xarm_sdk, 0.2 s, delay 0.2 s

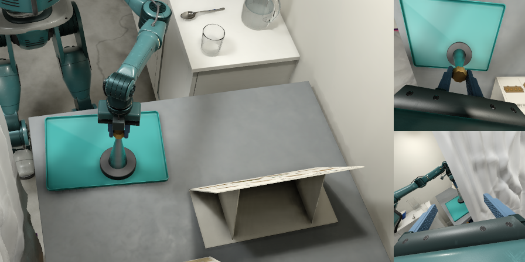R 358 -324 290, 57 82 -7, 80 -57 -17, 110. L 593 131 178, 0 0 -100, 35 94 0, 31. Base. Camera 1453 -143 1530, -49 30 -82, 35 93 13
right.set_servo_cartesian([358.3, -324.4, 290.2, -112.1, -79.2, -13.1])
right.set_gripper_position(850)
left.set_servo_cartesian([592.5, 131.5, 177.8, 180.0, 0.0, 159.8])
left.set_gripper_position(238)
base.move(0.0, 0.0, 0.0)

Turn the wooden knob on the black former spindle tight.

left.set_servo_cartesian([592.5, 131.4, 177.8, 180.0, 0.0, 160.2])
left.set_gripper_position(315)
base.move(-0.1, 0.1, 0.0)
